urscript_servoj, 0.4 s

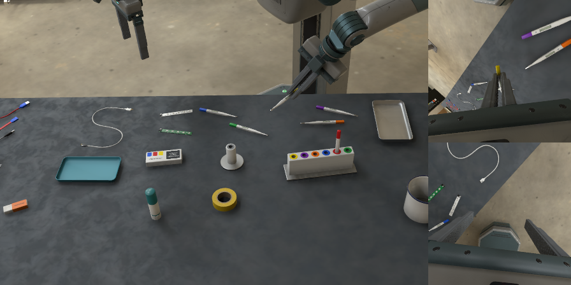R joints 111 -5 -97 50 -68 97 -125, 684 91 163, 0 0 -100, 0 -100 0, 128. L joints 45 121 -51 127 -52 50 21, 377 489 88, 39 -38 -84, -23 85 -48, 8. Torso joints 530. Camera 1103 1466 1046, -31 -66 -68, -86 49 -9
servoj([1.9369, -0.0908, -1.6919, 0.8751, -1.1926, 1.6872, -2.1751]) # right
rq_move(0) # right
servoj([0.7878, 2.1049, -0.8886, 2.2167, -0.9056, 0.8702, 0.3660]) # left
rq_move(239) # left
set_torso([0.530])

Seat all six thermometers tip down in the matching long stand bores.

servoj([0.9047, 2.1256, -1.0376, 2.1267, -0.6800, 0.8155, 0.3993]) # left
rq_move(255) # left
